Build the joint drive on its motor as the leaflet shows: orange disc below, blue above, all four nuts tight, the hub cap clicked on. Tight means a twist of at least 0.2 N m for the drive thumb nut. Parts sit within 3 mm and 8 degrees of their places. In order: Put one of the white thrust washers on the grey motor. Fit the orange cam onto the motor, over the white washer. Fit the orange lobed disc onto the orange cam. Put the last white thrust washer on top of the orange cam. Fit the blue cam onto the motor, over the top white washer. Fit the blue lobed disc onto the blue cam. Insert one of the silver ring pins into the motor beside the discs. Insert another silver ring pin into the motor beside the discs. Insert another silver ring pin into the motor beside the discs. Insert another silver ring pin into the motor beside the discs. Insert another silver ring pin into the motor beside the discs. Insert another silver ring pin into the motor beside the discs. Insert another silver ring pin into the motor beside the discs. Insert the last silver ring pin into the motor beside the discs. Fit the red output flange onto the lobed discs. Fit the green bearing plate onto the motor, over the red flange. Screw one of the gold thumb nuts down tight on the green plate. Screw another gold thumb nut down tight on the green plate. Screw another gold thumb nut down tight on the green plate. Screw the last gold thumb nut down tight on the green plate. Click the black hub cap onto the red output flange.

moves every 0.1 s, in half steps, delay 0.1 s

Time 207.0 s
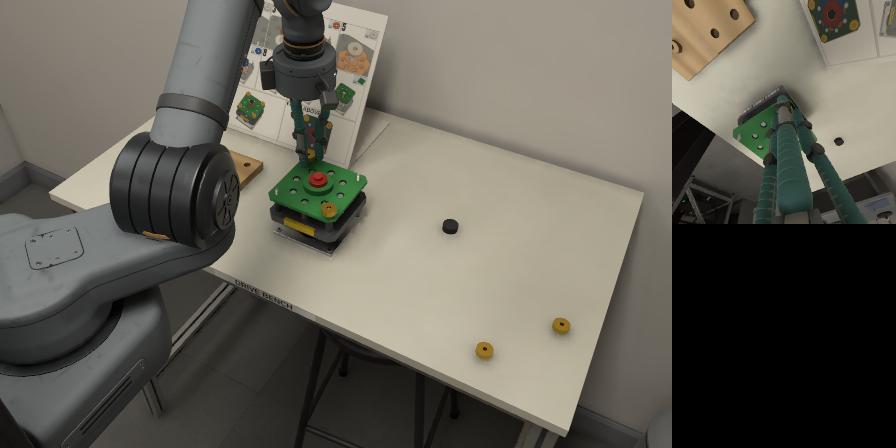C543 R489667474500600499555500583024e475559428

R502500501500616500500
R502500501500616500500
R502498501500616500500e502502497
R502498501500616500500
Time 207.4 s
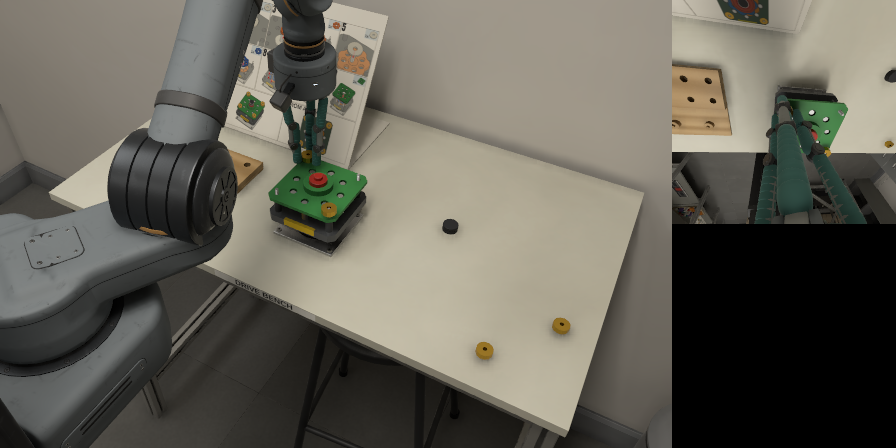C543 R489668474500600499600500500024e475558428

R502498501501616498500
R502498501501616498500
R502498501500616500500
R502498501500616500500
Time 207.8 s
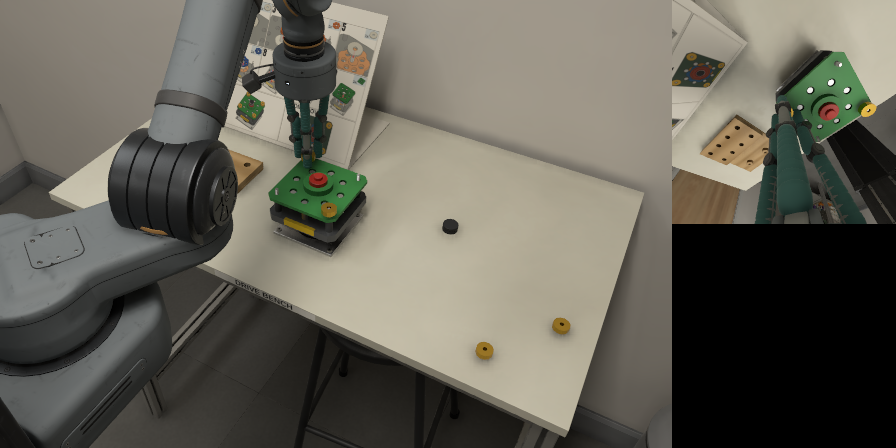C543 R489668474500600499572500431024e475558429

R502498501501616498500
R502498501501616498500
R502498501500616500500
R502498501500616500500
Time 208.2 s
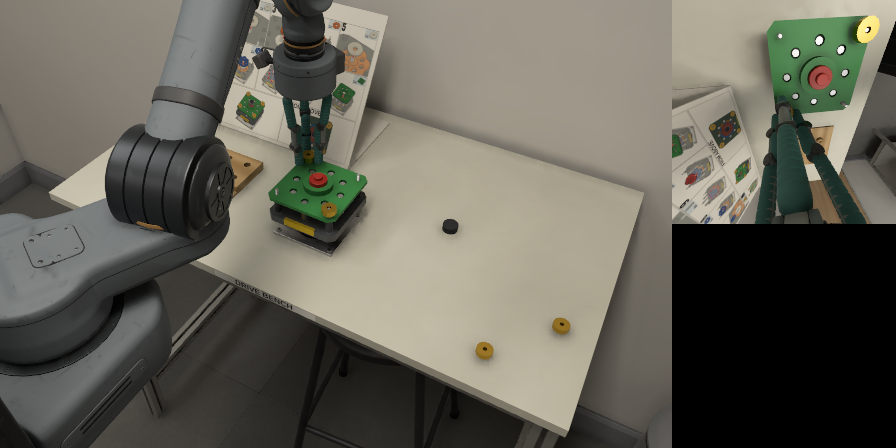C543 R489668474500600499494499400024e475557430

R502498501501616498500
R502498501501616498500
R502498501500616500500e500500500
R502498501500616500500
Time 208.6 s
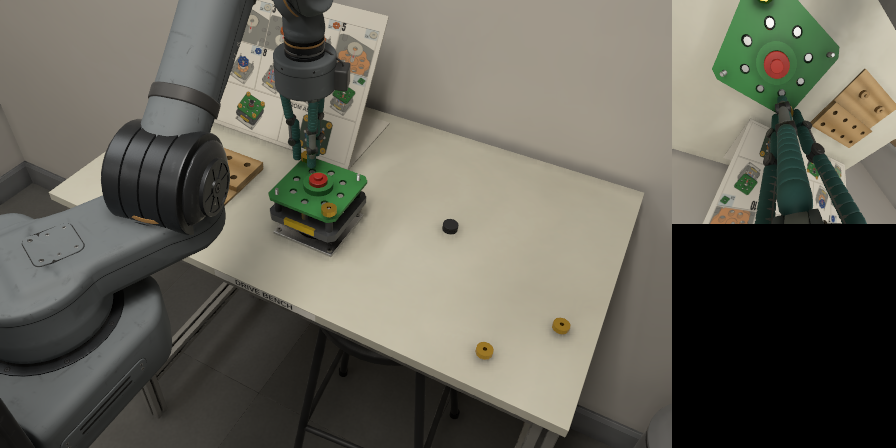C543 R489668474500600500419500441024e474556430

R502498501500616500500
R502498501498608499500
R502498501498568499500
R502498501500524500500
